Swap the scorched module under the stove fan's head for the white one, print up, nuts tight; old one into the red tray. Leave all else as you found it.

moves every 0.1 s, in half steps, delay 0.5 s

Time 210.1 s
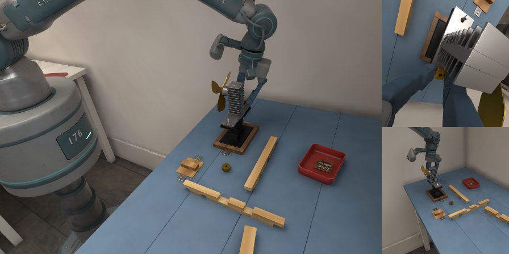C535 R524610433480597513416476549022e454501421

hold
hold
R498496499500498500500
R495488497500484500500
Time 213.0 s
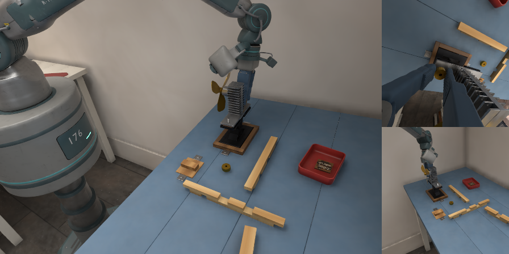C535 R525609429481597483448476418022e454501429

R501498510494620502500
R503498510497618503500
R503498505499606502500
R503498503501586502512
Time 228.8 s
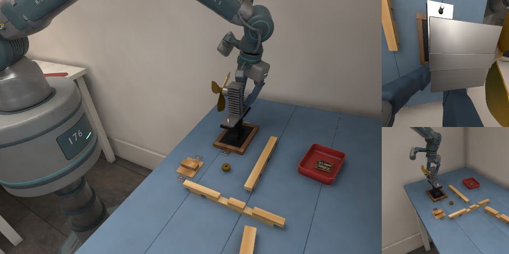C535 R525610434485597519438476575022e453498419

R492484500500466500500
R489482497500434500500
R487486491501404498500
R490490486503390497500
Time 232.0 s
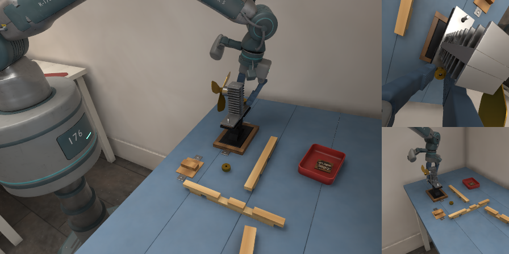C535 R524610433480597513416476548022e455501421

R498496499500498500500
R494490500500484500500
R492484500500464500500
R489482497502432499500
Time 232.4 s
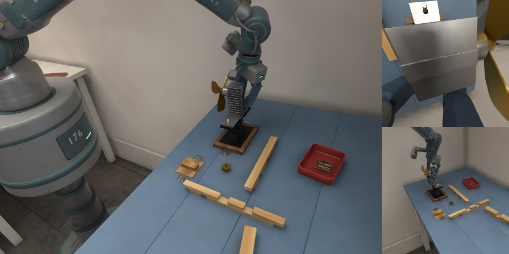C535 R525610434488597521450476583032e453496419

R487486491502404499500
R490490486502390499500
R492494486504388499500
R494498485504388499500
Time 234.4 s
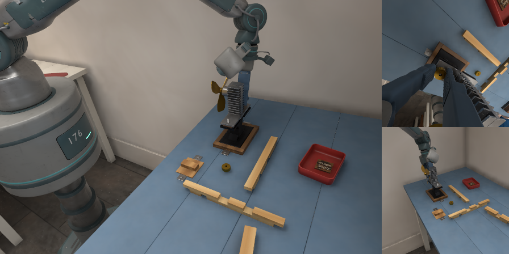C535 R526610428487597478477475406022e453499430

R490498509497622497500
R492498510495622497500
R495498512496622499500
R497498511496622501500
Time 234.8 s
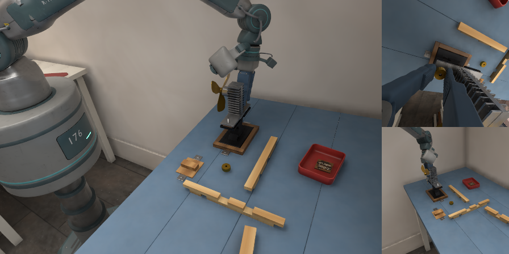C535 R525610428481597483449476418022e454501429

R501498510496622501500
R503498510497618503500
R504498507499606502500
R503498503499586502512
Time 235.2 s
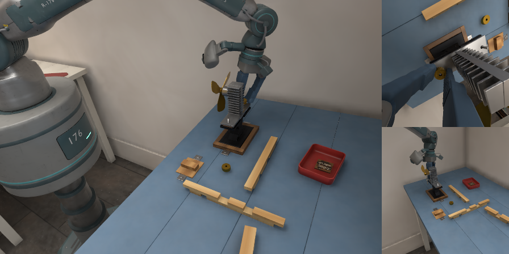C535 R524610431476597500404476486022e455503424

R500498500501550502500
R498498499501520502500
hold
R498496499500498500500
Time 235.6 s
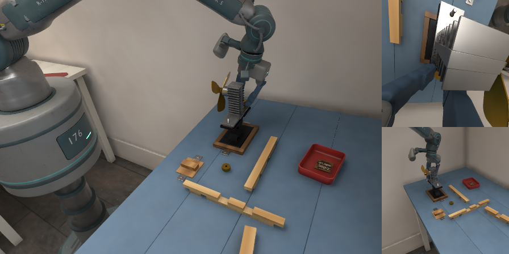C535 R525610434483597516427476564022e454500420

R496490499500484500500
R491484498500466500500
R488482495501432498500
R487484491501404498500
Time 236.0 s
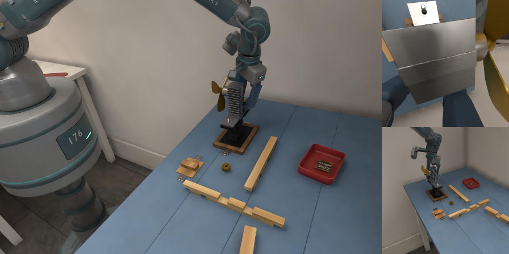C535 R525610434488597521450476583034e453496418

R491490488502390499500
R492496486502388499500
R493498483504388499500
R496496485504388501500
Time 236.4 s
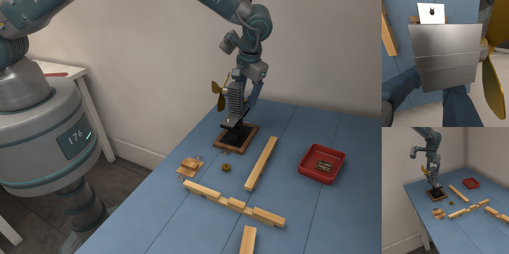C535 R524609434484597518436476573034e453497419

R500496485504388501500
R505500486504390501500
R505502486502390501500
R506506490500392500500
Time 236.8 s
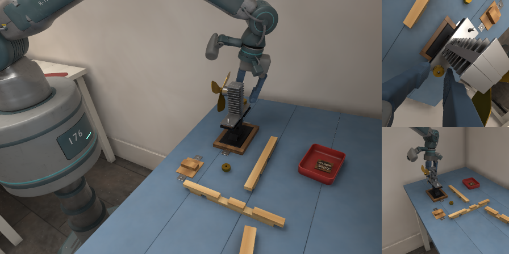C535 R523607431476597504403476505034e454500422

R507510494498418499500
R504510499498448499475
R502508499500476500500
hold
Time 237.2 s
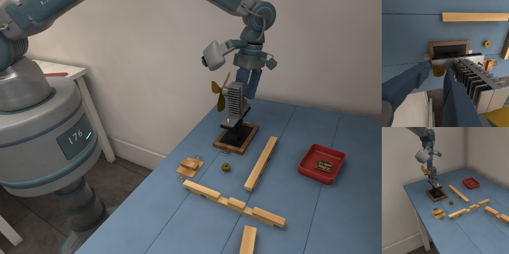C535 R524607428478597489431476431034e454501426

R498500499500500500500
hold
hold
hold
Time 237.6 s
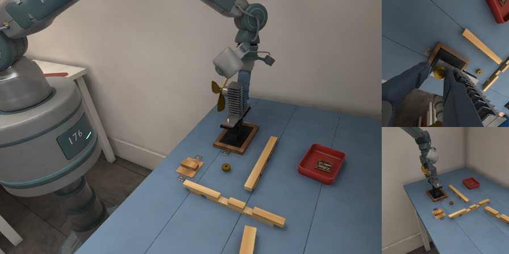C535 R526610428487597478476476406034e453499430

hold
R496496499500506500500
R494496502500534500500
R490496503500566500500
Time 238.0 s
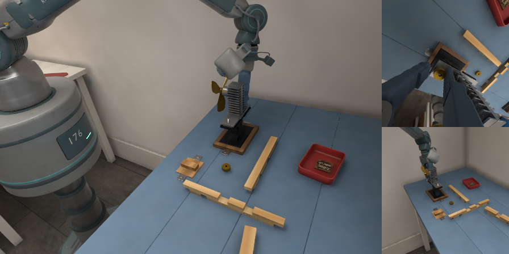C535 R526610428487597478477476406032e453499430

R489496505499592498500
R490496509498610499500
R491496511497618497500
R492496510495618497500
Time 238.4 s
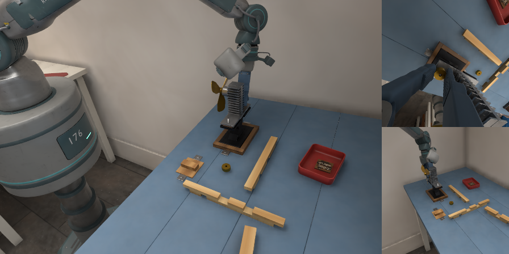C535 R526610428486597479473476407023e453499430

R495496512496618499500
R499496511496620501500
R501496510497620503500
R503496510497616503500
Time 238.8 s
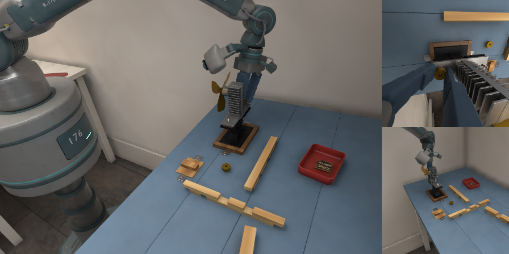C535 R524610430476597492418476448023e455503427

R503496505499602502500
R503496503499584502512
R500496500500548500500
R498496499500518500500
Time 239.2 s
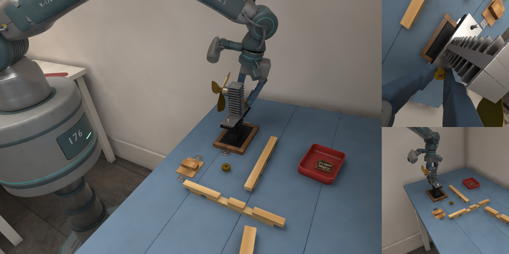C535 R524610432478597509408476530022e455502422

hold
R498498499500496500500
R496492499500482500500
R492484500500464500500
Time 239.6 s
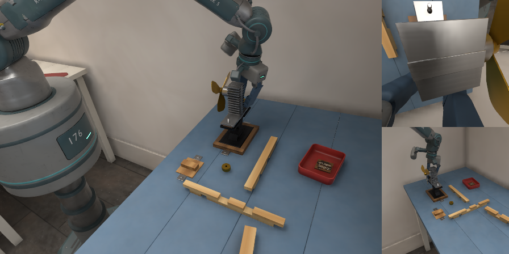C535 R525610434487597520448476582029e453497419

R489482497501432498500
R487484491501404498500
R490490486502390499500
R492496486502388499500
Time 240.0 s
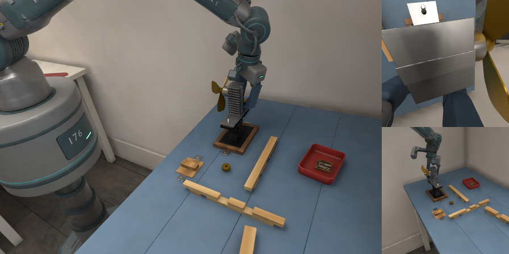C535 R525610434487597521449476582035e453496419

R493500483504390499500
R498496484504390501500
R500496485504388501500
R502498485502388501500
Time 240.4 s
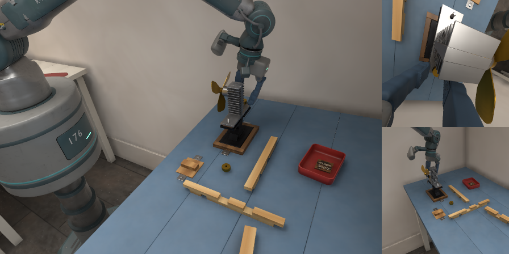C535 R523607433479597512413476543035e453498420

R505502486502388501500
R508506490500392500500
R507510494500418500500
R504510499498448501475
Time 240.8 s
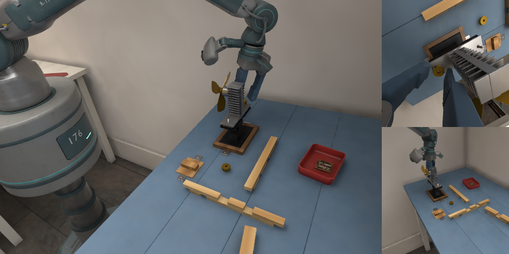C535 R523607430476597496409476465035e454501424

R502508499498476499500
R500502500499494498500
hold
hold
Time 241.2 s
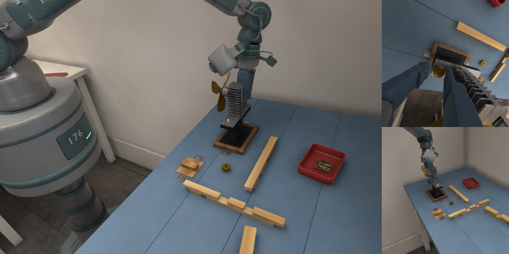C535 R525609428484597481462476411035e453499428

R498498499
R498498499500506500500
R494498500500534500500
R490498503502566499500
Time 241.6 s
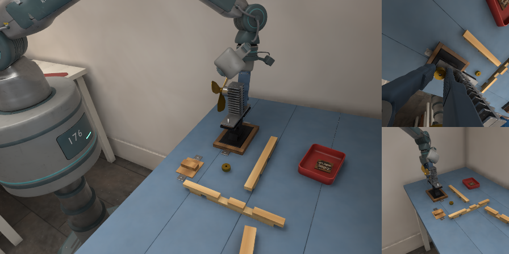C535 R526610428487597478477476406023e453499430

R489498505499594498500
R489498507499610498500
R491498511498618499500
R492498510496622499500
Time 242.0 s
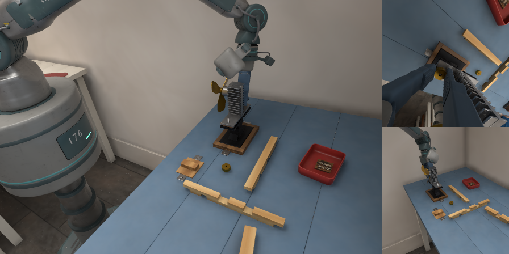C535 R526610428486597478473475407022e453499430

R495498512494622500500
R497498511494620500500
R501498510494620502500
R503498510497616503500
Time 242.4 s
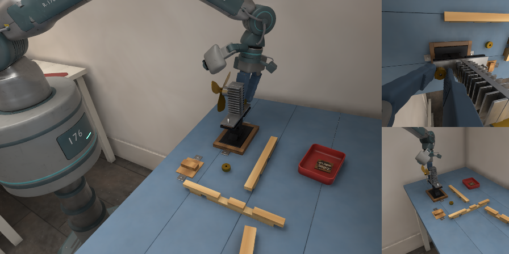C535 R524610430477597492419476446022e455503427

R504498507499604502500
R503498503501584502512
R500498500501548502500
R498498499500518500500
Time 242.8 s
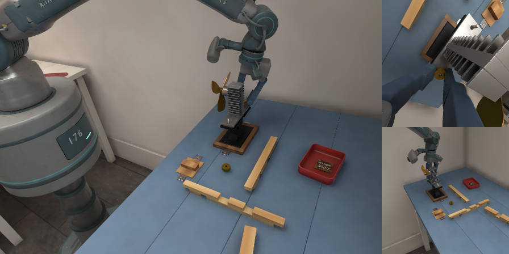C535 R524610432478597509407476530022e455502422

hold
hold
hold
R493490498500482500500
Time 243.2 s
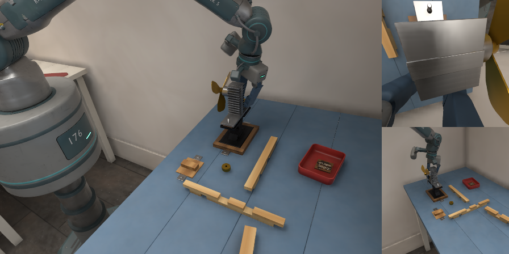C535 R525610434487597521448476582030e453497419

R491484498500462500500
R489482497502432499500
R488486493502404499500
R491490488501390498500
R492494486503388497500
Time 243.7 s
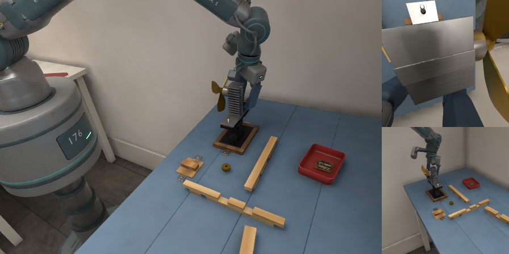C535 R525610434488597521451476584034e453496419

R493496483504388499500
R497498482504388501500
R502498485504388501500
R503498487502388501500
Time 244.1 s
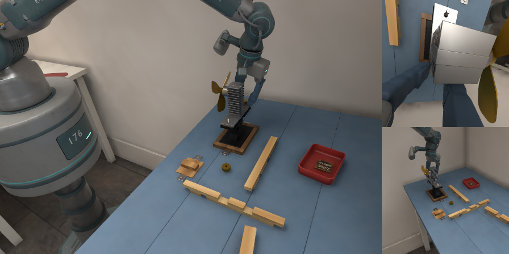C535 R524608433480597514418476552034e453498420

R505502486501388502500
R508506490500394500500
R507510494500420500500
R504510499500448500475
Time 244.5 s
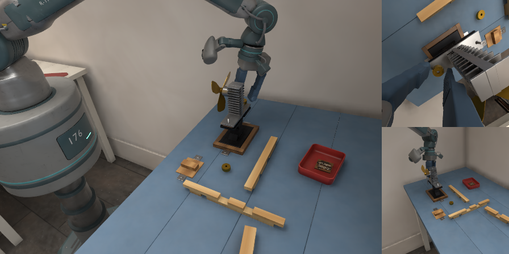C535 R523607430476597498406476474034e454501424

R500508500498474499500
hold
hold
hold
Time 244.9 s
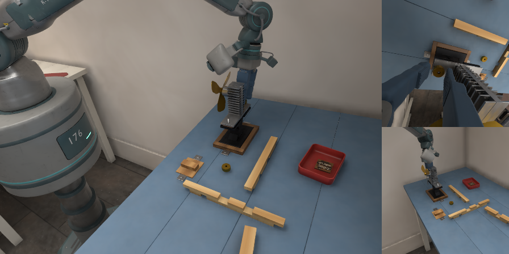C535 R525608428482597483455476414034e453500428

hold
R498498499502506499500
R494498500502532499500
R490498503500562500500
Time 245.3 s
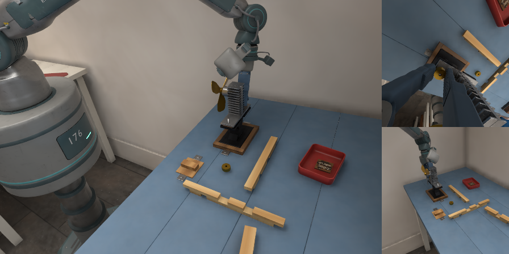C535 R526610428488597478477475406023e453499430

R489498505500588500500
R489498507499606498500
R490498509498614499500
R492498508496614499500
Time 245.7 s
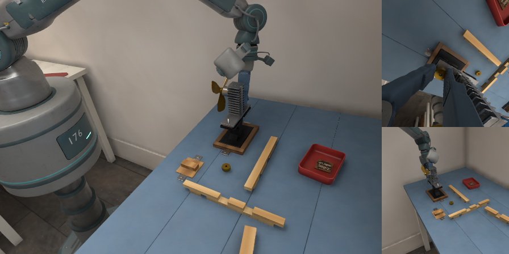C535 R526610428487597478475476406022e453499430

R494498510496614499500
R496498509494614500500
R499498511494614502500
R500498508495612503500
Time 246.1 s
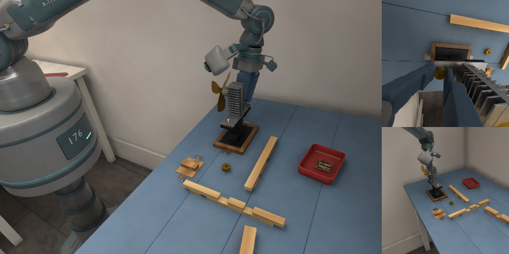C535 R524610429478597489427476436022e455503427

R502498506499600502500
R501496504501582502500
R499496502501550502500
R496498499501522502500
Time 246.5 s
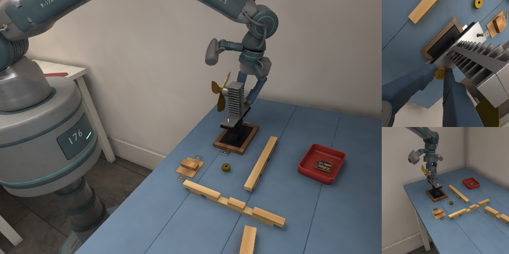C535 R524610432477597505404476511022e455502423

R496498499
hold
R496498499501506502500
R498498501501522502500
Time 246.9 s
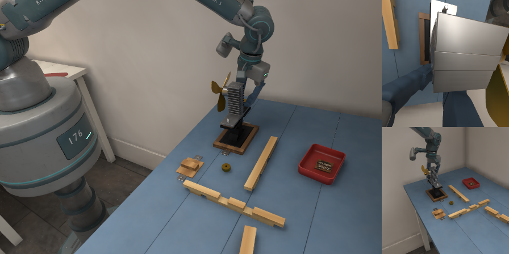C535 R525610434484597518433476571023e453498419

R498498501500538500500
R498498499500530500500
hold
hold
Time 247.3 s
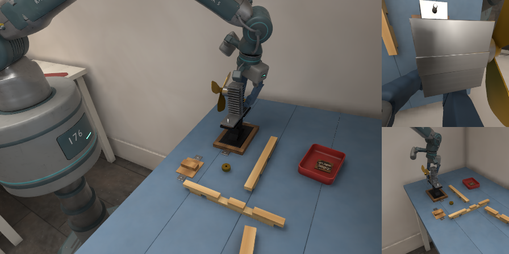C535 R525610434485597519439476576023e453498419

R496500499501504502511
hold
hold
R498498499502502499500
